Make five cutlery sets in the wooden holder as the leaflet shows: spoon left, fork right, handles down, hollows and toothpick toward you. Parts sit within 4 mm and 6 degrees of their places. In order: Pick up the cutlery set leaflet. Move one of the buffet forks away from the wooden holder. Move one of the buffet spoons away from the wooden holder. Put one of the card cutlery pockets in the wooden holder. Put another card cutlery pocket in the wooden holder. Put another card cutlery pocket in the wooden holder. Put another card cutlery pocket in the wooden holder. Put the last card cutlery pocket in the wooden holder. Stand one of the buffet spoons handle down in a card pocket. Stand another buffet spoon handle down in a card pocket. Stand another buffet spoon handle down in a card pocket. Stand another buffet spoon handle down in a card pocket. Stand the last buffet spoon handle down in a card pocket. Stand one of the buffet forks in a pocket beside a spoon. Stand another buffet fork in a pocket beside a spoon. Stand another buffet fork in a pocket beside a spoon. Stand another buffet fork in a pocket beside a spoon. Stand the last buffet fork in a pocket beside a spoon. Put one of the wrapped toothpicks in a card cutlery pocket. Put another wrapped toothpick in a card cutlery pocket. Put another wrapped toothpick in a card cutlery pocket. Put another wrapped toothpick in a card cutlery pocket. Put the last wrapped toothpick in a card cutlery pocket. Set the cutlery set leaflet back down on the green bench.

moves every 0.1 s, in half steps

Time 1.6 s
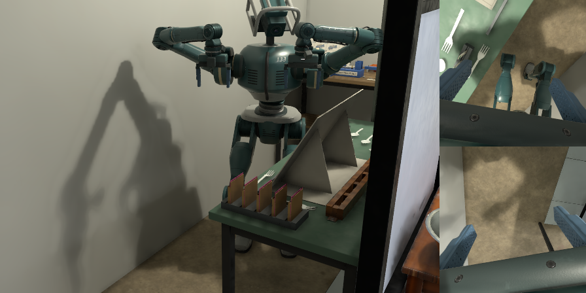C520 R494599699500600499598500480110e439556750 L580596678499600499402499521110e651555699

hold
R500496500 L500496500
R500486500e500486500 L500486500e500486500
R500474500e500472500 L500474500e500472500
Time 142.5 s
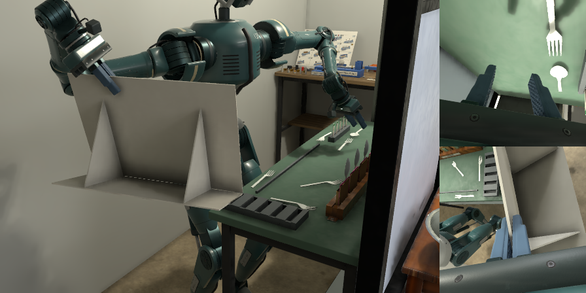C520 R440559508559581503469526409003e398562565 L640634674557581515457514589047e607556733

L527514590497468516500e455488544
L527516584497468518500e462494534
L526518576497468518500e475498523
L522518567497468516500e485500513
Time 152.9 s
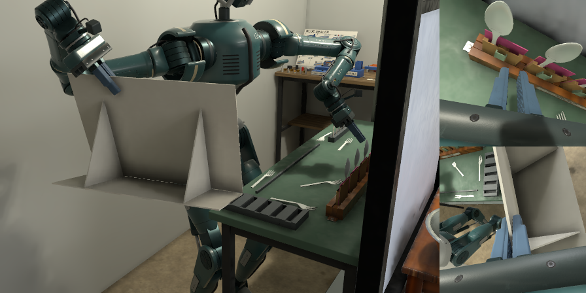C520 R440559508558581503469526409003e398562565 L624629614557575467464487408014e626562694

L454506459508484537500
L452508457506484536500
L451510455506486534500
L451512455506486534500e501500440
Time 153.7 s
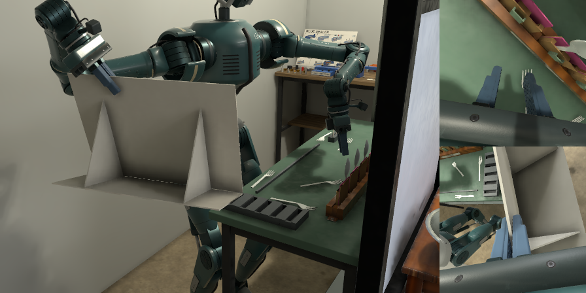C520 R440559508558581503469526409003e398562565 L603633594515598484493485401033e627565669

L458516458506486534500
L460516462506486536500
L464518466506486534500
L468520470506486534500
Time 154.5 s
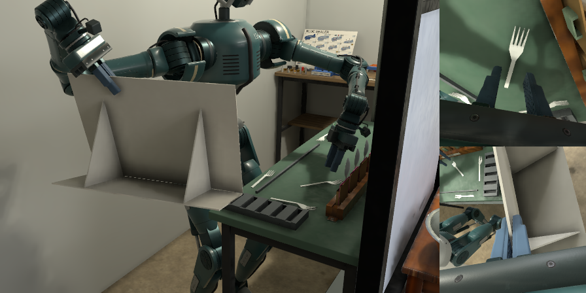C520 R441559508558581503469526409003e398562565 L589641581469595492518497402033e622575658

L494508496502496508500
hold
hold
hold
hold
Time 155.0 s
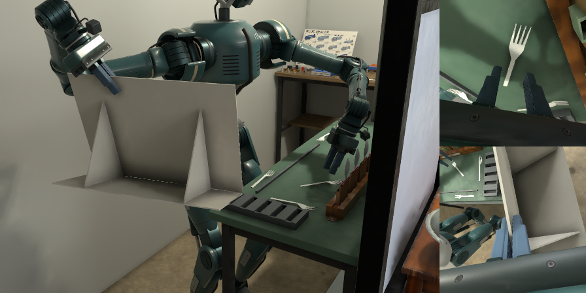C520 R440559508559581503469526409003e398562565 L588642581465593492520499402033e622576657

L494514500500500500488
L490528499
L488536499
L488534499500500500495
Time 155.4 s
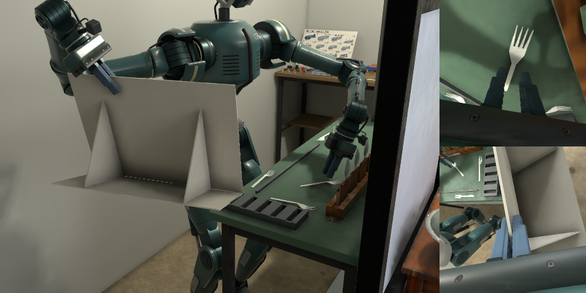C520 R440559508558581503469526409003e398562565 L587647581465593492520499402021e621579656

L488528497
L490524499
L494514500
hold
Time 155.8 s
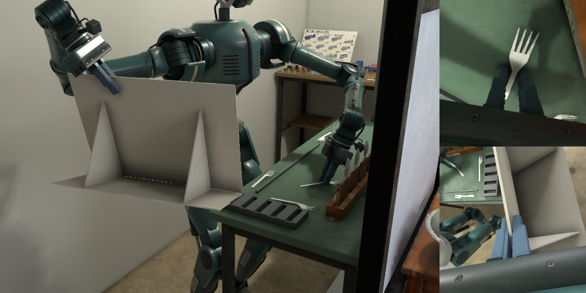C520 R440559508558581503469526409003e398562565 L585652580465593492520499402017e620581655

hold
L500500500500502500483
hold
hold
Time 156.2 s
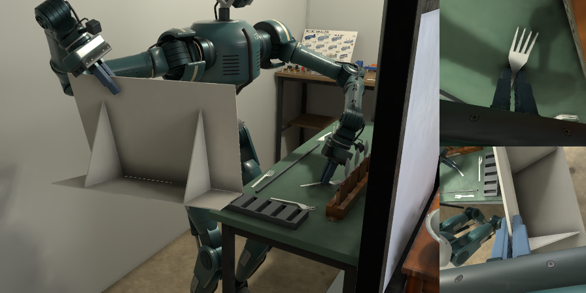C520 R440559508558581503469526409003e398562565 L585652580465593492519499402007e619581655

hold
hold
hold
L500482500498502498500
L502464500498506492500
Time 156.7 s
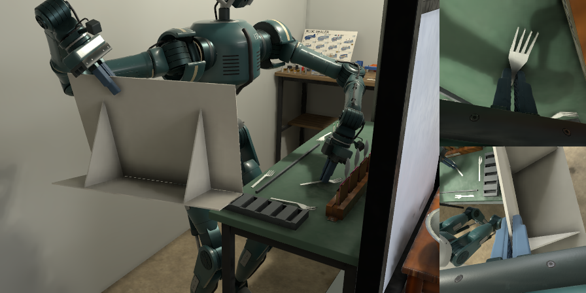C520 R441559508558581503469526409003e398562565 L585649580466594492518498402007e620581655

L504462500497512482500
L506470502496518474500
L508470502494520470500
L512466501494520470500
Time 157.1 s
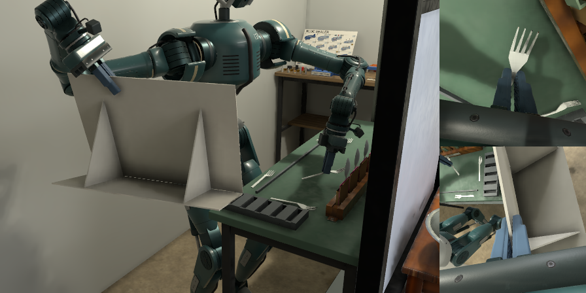C520 R440559508558581503469526409003e398562565 L586642580484598491504492400006e621575654

L514462501496522468500e505456484
L516458501496522468500
L518456499496522468500
L518456499494522470500
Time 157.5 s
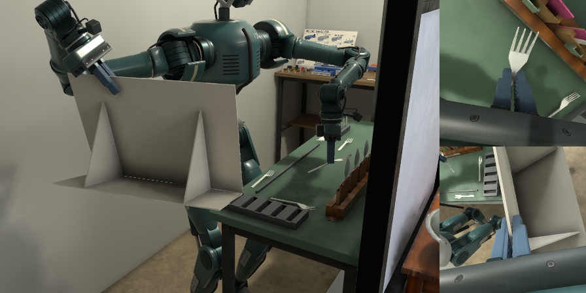C520 R440559508559581503469526409003e398562565 L589633580507599488485489402006e622566651

L520456499494520470500
L522456499496520470500
L522458497496522468500
L522462495494522468500
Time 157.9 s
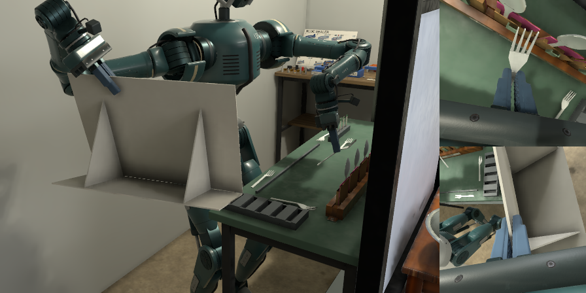C520 R440559508558581503469526409003e398562565 L594624580528594481467491406006e622559650

L522464495494522470500
L524468495494520470500
L522474493494520470500
L521480491496520472500e496478492
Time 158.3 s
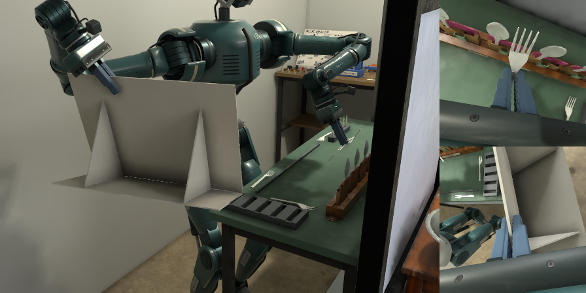C520 R440559508558581503469526409003e398562565 L599617579544585471452496413006e622554649

L519488491495516476500
L516494493497510482500
L508500496498506492500
hold
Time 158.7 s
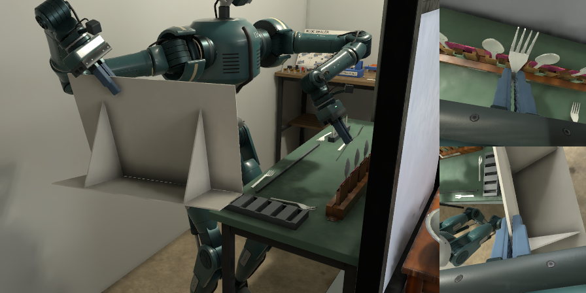C520 R440559508558581503469526409003e398561565 L602616577551579466445500416006e622552648

hold
hold
L504498498494500492500
L508494494489500483500
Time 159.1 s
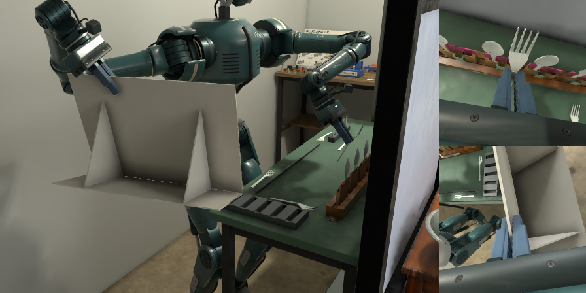C520 R440559508558581503469526409003e398561565 L602616577554576464445500416006e622552648

L512492493483500475500
L515490491482500471500
L515490491480500469500
L515490491480500469500e489506477
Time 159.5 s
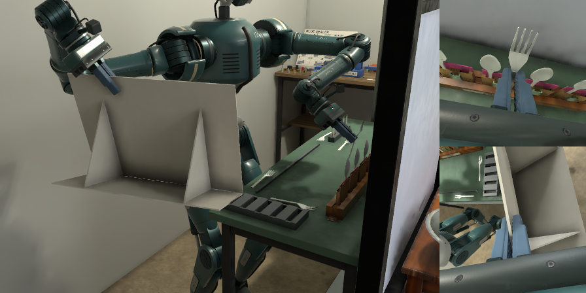C520 R440559508558581503469526409003e398561565 L605614575569557455445500416006e621554645

L515492491482500473500e489504479
L515494489483500477500
L517500489
L519508489496500496500
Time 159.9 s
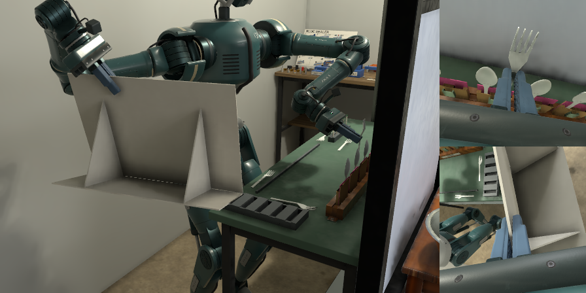C520 R440559508559581503469526409003e398561565 L609613572575543450445499416006e619556642

L514514493
L506522496
L500534500
L498548500e491524487
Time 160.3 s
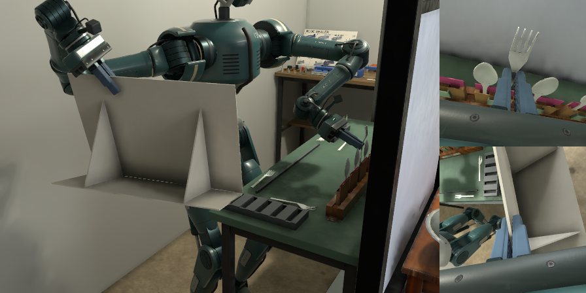C520 R440559508559581503469526409003e398561565 L610619572576543450445499416006e619559642

L498556502
L498556502
L498548502
L500536500
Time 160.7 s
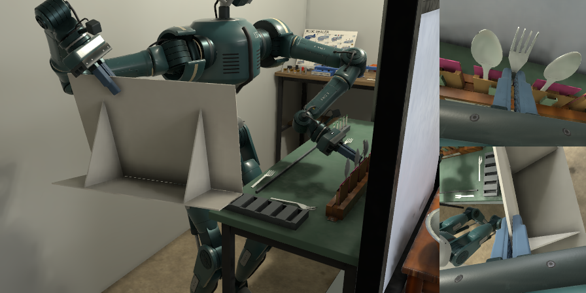C520 R440559508558581503469526409003e398561565 L610630572576542450445499416006e616566640

L500518500
hold
hold
L500500500500500500510
L500500500500500500507
